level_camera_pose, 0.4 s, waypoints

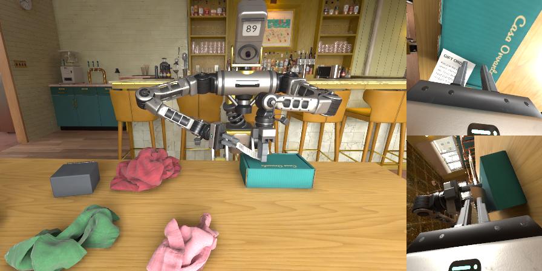R 130 277 829, 74 12 -66, -9 99 8, 14. L 221 310 767, 0 100 0, 6 0 -100, 30. Base. Camera 402, 0 28 96, 100 0 0
R532569457574512434491599508014 L555578442500600500506500400030 B500500500

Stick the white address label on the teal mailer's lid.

L554581442500600500505500400030
